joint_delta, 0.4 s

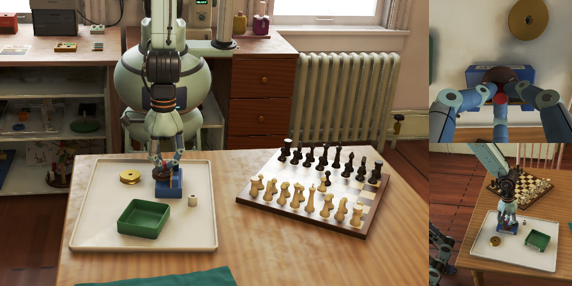R joints 2 42 93 0 37 -148, 521 -22 75, 0 0 -100, -82 57 0, 10, tips 0 -13 146, 11 6 146, -12 7 146. Torso joints 276. Base. Camera 1693 -67 702, -89 13 -43, 12 99 4

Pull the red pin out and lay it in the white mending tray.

R500480503500517500520t500529480i465480468m535480468 B500500500
